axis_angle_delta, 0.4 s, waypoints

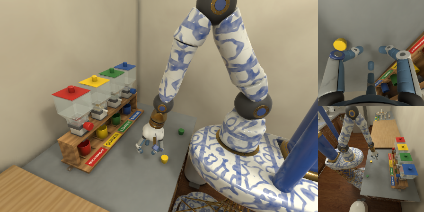R 403 84 79, 21 0 -98, 98 -8 21, 43, tips 0 -29 147, 26 15 146, -26 15 146. Base. Camera 209 567 609, 27 -82 -51, -93 -35 7

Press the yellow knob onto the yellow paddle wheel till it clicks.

position: -7.4 -3.0 -2.2; rotation: -0.01 0.95 0.32 12.4; gripper: 4.6; thumb: 0.0 -0.2 0.0; index: 0.1 0.1 0.0; middle: -0.1 0.1 0.1
base: 0.0 0.0 0.0
